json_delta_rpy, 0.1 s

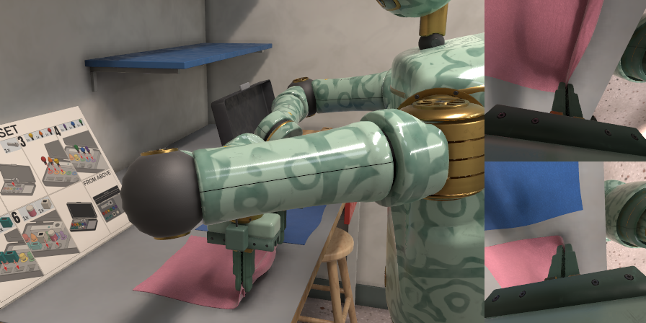R 377 -80 38, 0 0 -100, -100 0 0, 3. L 383 116 37, 0 1 -100, -100 1 0, 2. Base. Camera 135 863 469, 30 -91 -27, -95 -31 -1

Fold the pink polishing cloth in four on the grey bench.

{"right": {"position": {"x": 6.1, "y": -0.2, "z": 7.1}, "grip": 0.05}, "left": {"position": {"x": 5.7, "y": -0.3, "z": 6.9}, "grip": 0.00}}
